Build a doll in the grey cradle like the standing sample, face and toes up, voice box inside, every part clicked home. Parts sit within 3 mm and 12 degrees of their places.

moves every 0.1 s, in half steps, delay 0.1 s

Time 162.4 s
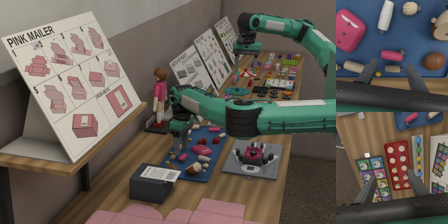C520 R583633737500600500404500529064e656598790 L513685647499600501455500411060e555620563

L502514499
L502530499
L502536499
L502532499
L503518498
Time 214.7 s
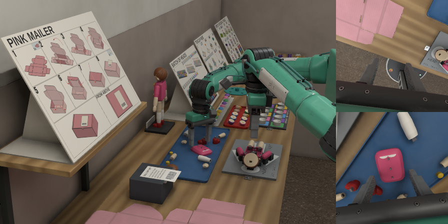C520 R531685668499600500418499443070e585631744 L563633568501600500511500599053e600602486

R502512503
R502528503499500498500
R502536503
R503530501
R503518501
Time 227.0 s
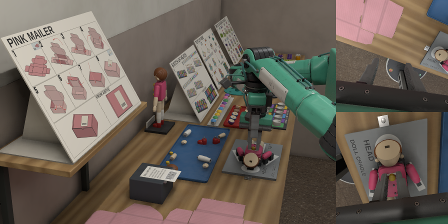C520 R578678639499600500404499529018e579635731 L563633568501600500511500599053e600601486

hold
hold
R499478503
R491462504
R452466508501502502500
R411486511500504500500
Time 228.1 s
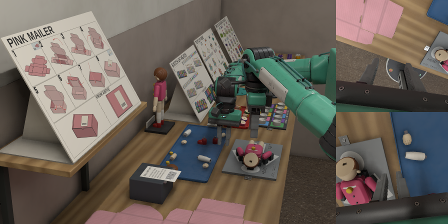C520 R544676643500600500405500532018e577632728 L563633568501600500511500599053e600601486

R368528518499504503500e484500453
R374526516e483500444
R383524515499504503506e482496440
R410518512
R441512508
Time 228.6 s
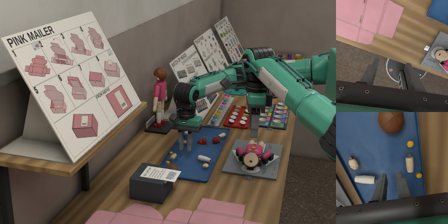C520 R511683647500600500407501535024e573631715 L563633568501600500511500599053e600601486

R472504504
R492500503
hold
hold
R502514499
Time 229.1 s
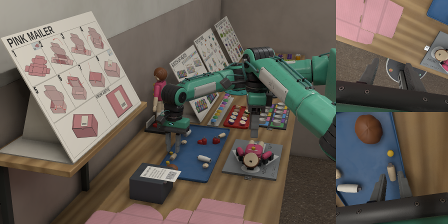C520 R505684648499600499406500535024e573631712 L563633568501600500511500599053e600601486

R502530499499502498500
R503536501
R503530501500500500500
R503518501
hold
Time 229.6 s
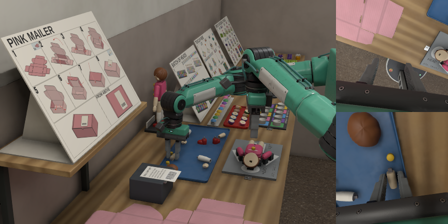C520 R505692647500600499407500536024e573635711 L563633568501600500511500599053e600601486

hold
R504498502500500500477
hold
hold
hold
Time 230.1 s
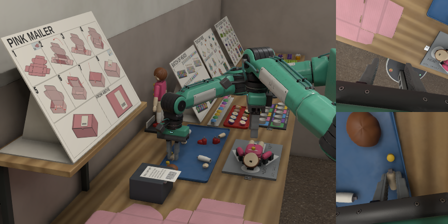C520 R505692647500600499407500536016e573635711 L563633568501600500511500599053e600601486

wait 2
R506480501
R516462502500502500500
R552456502500506500500
R590464503500508500500e514492561
R616468505500510500500
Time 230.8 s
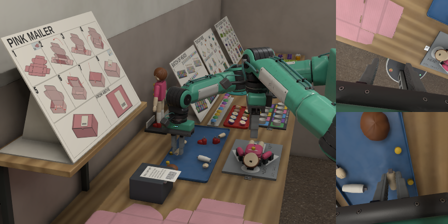C520 R515685647500600500408500539016e575633719 L563633568501600500511500599053e600601486

R625470504500512500500
R631472502499514498500
R634474503499514498500e520504549
R632474504501512497500e519500543
R632472504501512497500e516498535
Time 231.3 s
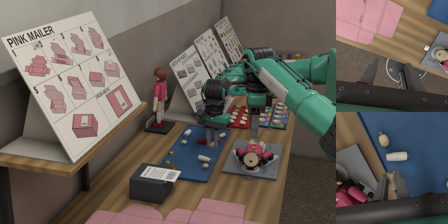C520 R548678648499600500413499549016e580633735 L563633568501600500511500599053e600601486

R632472504501514497500
R632472504501514497500
R632472504501514497500e504474517
R631476502499512498500e499462510
R621488502500512500500e497478502
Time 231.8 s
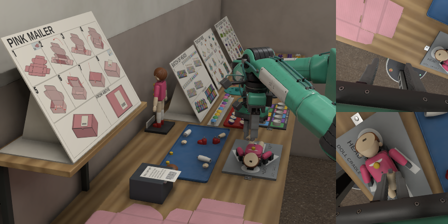C520 R582671648499600500420499559016e582629740 L563633568501600500511500599053e600601486

R605508503502510499500
R573534502501506497500
R544554502499504498500
R520556501
R508544502
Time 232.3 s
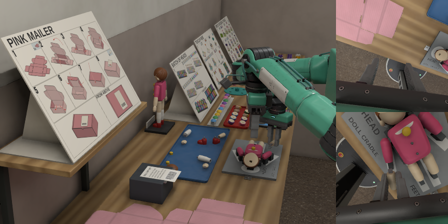C520 R598680648499600500423500564016e583635739 L563633568501600500511500599053e600601486

R504526502
R501508502500500500500
hold
hold
hold
R502504499
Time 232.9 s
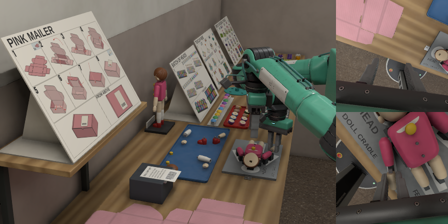C520 R598684649500600500423500564016e583637739 L563633568501600500511500599053e600601486

R499508498500502500500
R498506497
R496502493
R494500492500500500500
R493498490
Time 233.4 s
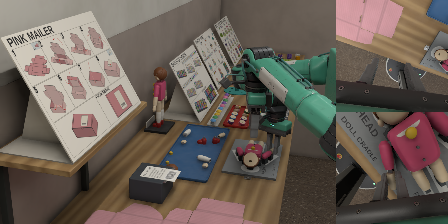C520 R597685647500600500424500565016e583638738 L563633568501600500511500599053e600601486

R491498489
R491500489
R492502488
R490500488
hold
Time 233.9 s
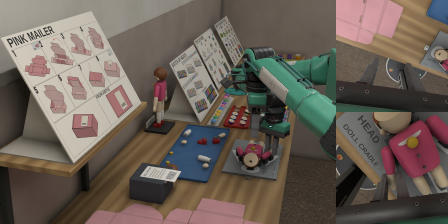C520 R595685645501600501424500565016e582638735 L564633569500600500511500599053e600601487

R492500488
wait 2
R496500493
R501498497497496502500
R504498502
R507498503498496501500
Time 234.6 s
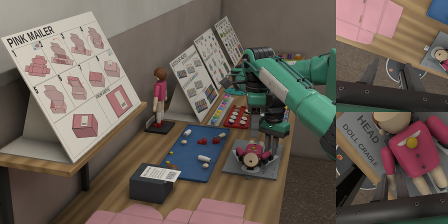C520 R595685646500600501424500565016e582638736 L563633568501600500511500599053e600601486

R507498503
R505498504498498501510
R504498502500500500505
R501498502500500500500
R501498502
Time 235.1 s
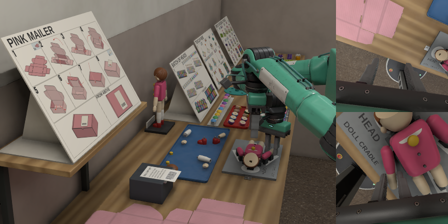C520 R596685646500600501423500564021e582638736 L563633568501600500511500599053e600601486

hold
hold
hold
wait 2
R503482501
R499460503
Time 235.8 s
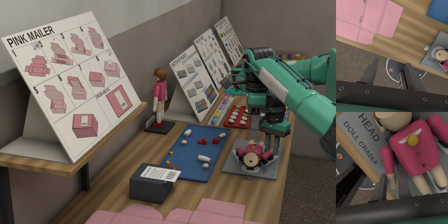C520 R596684646500600501423500564021e582637736 L563633568501600500511500599053e600601486

R485436510500498500500
R463428520500494500500
R429452535500490500500
R402488548500486500510
R390514555500484500500
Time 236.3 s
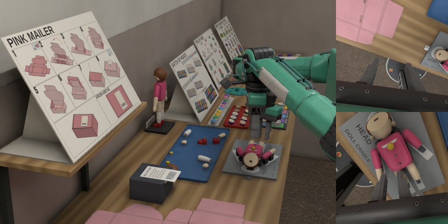C520 R582672652500600501419500558025e584629744 L563633568501600500511500599053e600601486

R388520555498484501500
R388522555498484501500
R388522555499484503500e515496523
R388524555501484502500
R386524556501484502500
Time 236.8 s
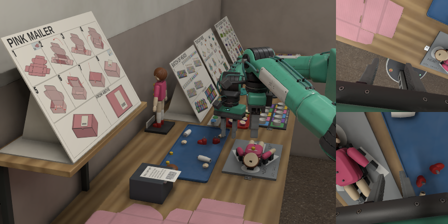C520 R552677667500600500411500546031e589629751 L563633568501600500511500599053e600601486

R386524556498484501500
R387524553499484503500
R393522552499484503500
R404520547501486502500e485500477
R427516534501490502500e485496477
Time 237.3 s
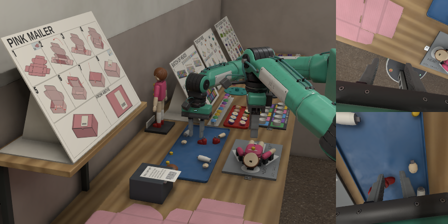C520 R523683681501600499405501533031e587630748 L563633569501600500511500599053e600601486

R452510522501494502500
R478504510499496503500
hold
hold
hold
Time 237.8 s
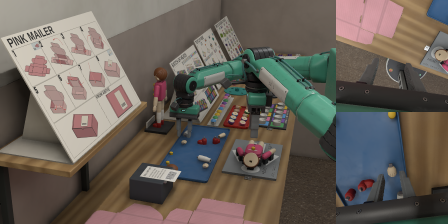C520 R517685684500600499404500529031e586629746 L563633569501600500511500599053e600601486

R501514502
R501530502500502500500
R503536501
R502530499
R503518501
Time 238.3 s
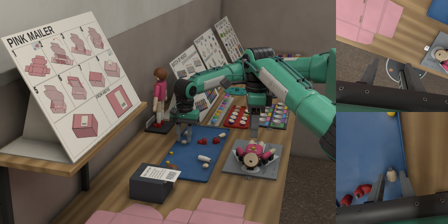C520 R517691684500600499405500530031e586633746 L563633569501600500511500599053e600601486

hold
hold
R501498502500500500469
hold
hold
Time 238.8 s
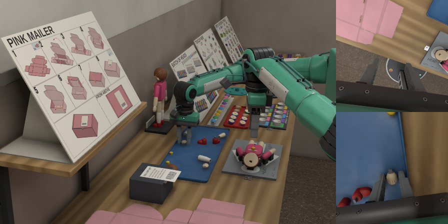C520 R517692684500600499405500530019e586633746 L563633569501600500511500599053e600601486

R503498501
hold
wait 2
R506478498
R518462495500502500500
R554458484500508500500
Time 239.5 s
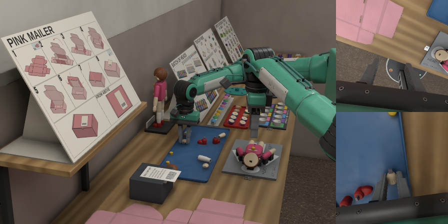C520 R518688683500600499405500531019e587632746 L563633569501600500511500599053e600601486

R596468471500512500500e518488531
R620472464500514500500
R629474460499516498500
R633476458499518498500
R633476458501518497500
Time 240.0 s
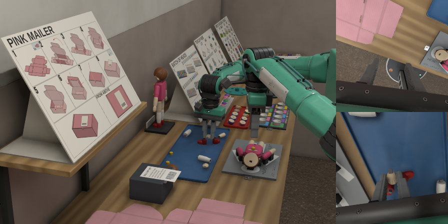C520 R547681674499600499410499543019e593631755 L563633569501600500511500599053e600602486

R633476458501516497500e506498508
R633476458500516500500e499496498
R633476458500518500500e492498491
R633478458499518498500e485504481
R631478459501516497500e475500469
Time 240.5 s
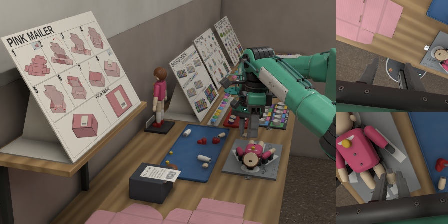C520 R581676663499600500418499557019e592630754 L563633568501600500511500599053e600601486

R627484460501516497500
R602510469499512498500
R571536477499508498500
R538548489
R517546496500502500500
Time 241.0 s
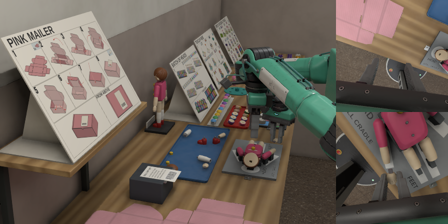C520 R603680655500600500423500564019e587635745 L563633568501600500511500599053e600601486

R506528501
hold
hold
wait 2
R500502500
R499504498500502500500
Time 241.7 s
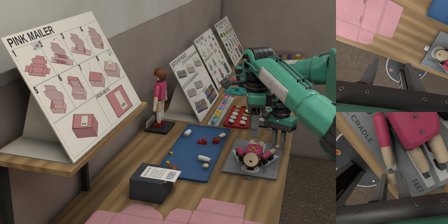C520 R604684655499600500424499565019e587638745 L563633568501600500511500599053e600601486

R498504497
R497500495
R496500493
R493500490
R492500488
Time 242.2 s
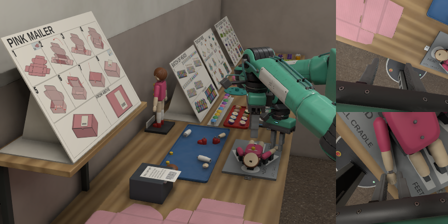C520 R602685653499600500424499565019e586639743 L563633568501600500511500599053e600601486

R492500488
R493500490
R490500488
hold
hold
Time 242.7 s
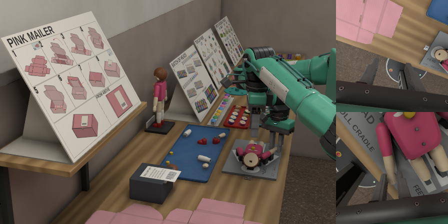C520 R601685652501600501425500566019e585639741 L564633569501600500511500599053e600601487

hold
R494500494
R497498499497498502500
R502498503497496502500
R506496506
R506496506
R505498504500500500510
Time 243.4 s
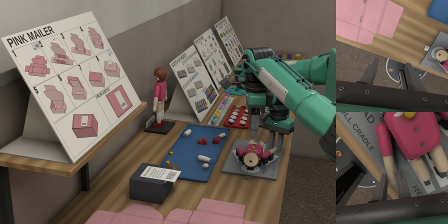C520 R601685652500600500423500564019e586639743 L563633568501600500511500599053e600601486

R504498502500500500505
hold
R501498502
hold
hold
hold
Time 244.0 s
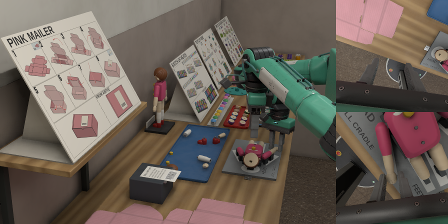C520 R602685653500600500423500564024e586638743 L563633568501600500511500599053e600601486

R501480502
R497456502
R475434502500508500500
R447428504500520500500
R410456505500532500500
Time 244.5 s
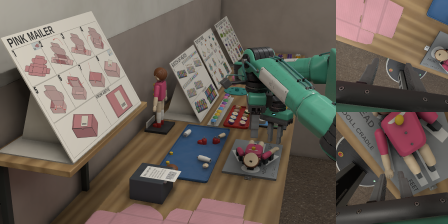C520 R596673653500600500428500569024e585631744 L563633568501600500511500599053e600601486

R380494507500542500497
R365518510500546500500
R363522511501548502500
R365524510501548502500e492500488
R364524508499548503500
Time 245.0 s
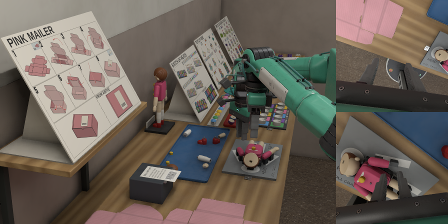C520 R562675655501600500461500592021e585630744 L563633569501600500511500599053e600601486

R364524508499546503500
R364524508499548503500
R364524508499548503500
R364524508502546503500
R370522509502544503500e469496432
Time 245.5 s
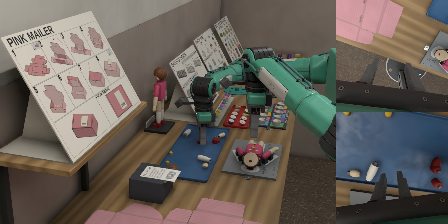C520 R526681657501600500503500600021e579632733 L563633568501600500511500599053e600601486

R382520506499542503500e475496433
R409516507499534503500e480500441
R441512505501522502500e486500454
R471506503502510503500
R491500501
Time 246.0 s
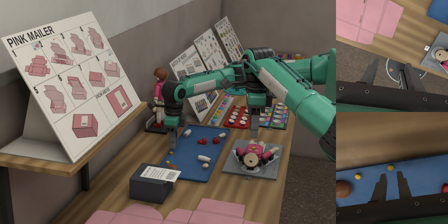C520 R505685658501600500528500596021e575631720 L563633568501600500511500599053e600601486

hold
hold
R501514502
R503530501
R503536501
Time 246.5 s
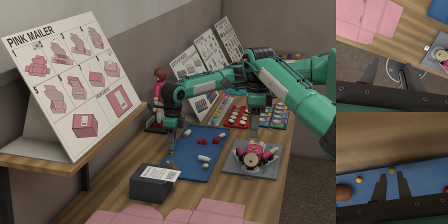C520 R505688658500600500528500596021e575633720 L563633568501600500511500599053e600601486

R501530502
R504518502
R504504502
hold
R501496502498500501479
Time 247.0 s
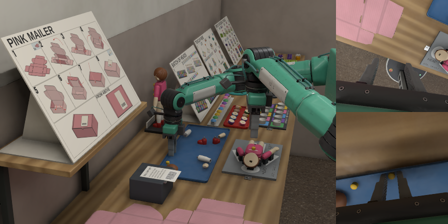C520 R505692659500600500528500596021e575635719 L563633568501600500511500599053e600601486

hold
hold
hold
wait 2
R508478502500498500500
R522460500500492500500
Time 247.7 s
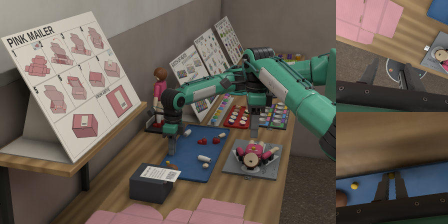C520 R505691659500600500528501596013e575635720 L563633568501600500511500599053e600601486

R563456494500474500500
R606466490500454500500e519492557
R633470491502442499500e524492566
R641472489501436497500e524496558
R644474486501434497500e521498546
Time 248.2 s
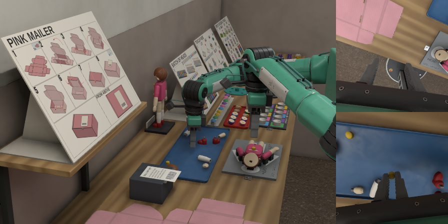C520 R531682656499600500488500599013e580632735 L563633569501600500511500599053e600601486

R644474486501436497500e518494538
R645474488501436497500e515494531
R645474488499436498500e512492521
R640472487499438498500
R629476489502442499500
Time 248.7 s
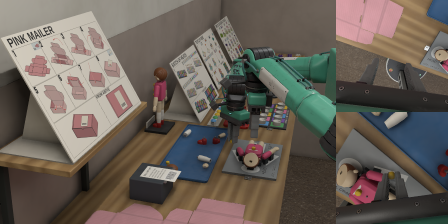C520 R568675652498600500436499576013e584630743 L563633568501600500511500599053e600601486

R595492492502456499500
R557508496501474497500
R528510498499488498500
hold
hold
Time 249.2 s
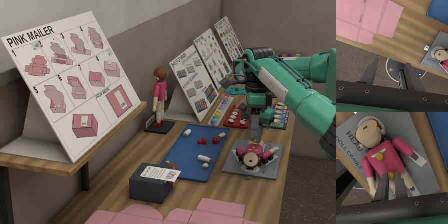C520 R582675651499600500420499560013e584631742 L563633568501600500511500599053e600601486

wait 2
R503500501
R504502502500502500500
R504506502
R501510502
R501512502
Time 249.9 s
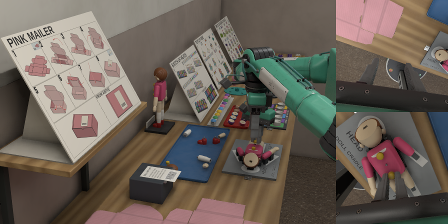C520 R582676651499600500421499561013e584632742 L563633568501600500511500599053e600601486

R501512502
R504514502
R504518502
hold
hold
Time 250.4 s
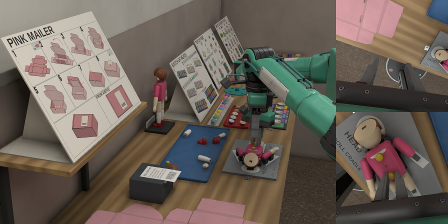C520 R582678651498600500421499561013e584632743 L564633568501600500511500599053e600601486

hold
R504508502
R504500502
hold
R504498502500500500510
R504498502500500500505
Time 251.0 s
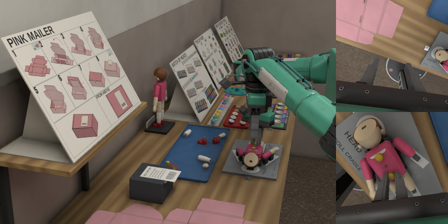C520 R582678651498600500421499561017e584632743 L563633568501600500511500599053e600601486

hold
R501500502
hold
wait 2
R501480502
R494464506501500502500
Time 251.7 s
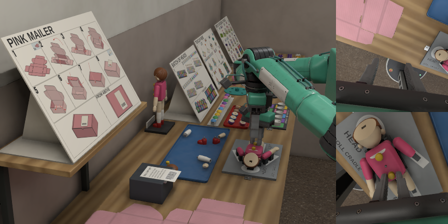C520 R582678651499600500421499561018e584632743 L563633568501600500511500599053e600601486

R471464529502496503500
R443478552503494505500
R421496573504492507500
R411512583504490509500e538490554
R407522585504488509500e537494550
